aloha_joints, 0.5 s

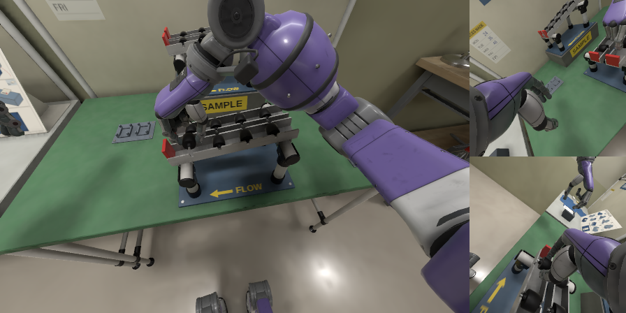R joints 94 22 -48 111 86 -90 -10, 417 36 1036, 0 0 -100, 1 100 0, 13, tips 15 27 124, 15 66 125, 7 45 62, -10 42 56. L joints 152 93 -96 125 94 -78 18, 409 330 1097, 0 0 -100, -96 29 0, 46, tips 15 -16 124, 24 -77 125, 7 -77 126, -10 -40 66. Torso joints 405. Base. Head -11 52. Camera 169 -14 1278, 60 -12 -79, -20 -98 0
[2.645, 1.617, -1.675, 2.185, 1.640, -1.354, 0.312, 0.47, 0.015, -0.016, 0.124, 0.024, -0.077, 0.125, 0.007, -0.077, 0.126, -0.010, -0.040, 0.066, 1.648, 0.389, -0.845, 1.941, 1.496, -1.578, -0.178, 0.14, 0.015, 0.027, 0.124, 0.015, 0.066, 0.125, 0.007, 0.045, 0.062, -0.010, 0.042, 0.056, 0.405, 0.000, 0.000, 0.000, -0.199, 0.913]

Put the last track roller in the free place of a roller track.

[2.645, 1.617, -1.675, 2.185, 1.641, -1.353, 0.312, 0.48, 0.015, -0.017, 0.124, 0.024, -0.076, 0.125, 0.007, -0.076, 0.125, -0.010, -0.040, 0.066, 1.625, 0.396, -0.851, 1.949, 1.478, -1.560, -0.187, 0.00, 0.016, 0.039, 0.121, 0.017, 0.053, 0.122, 0.007, 0.045, 0.062, -0.010, 0.042, 0.056, 0.405, 0.000, 0.000, 0.000, -0.201, 0.913]
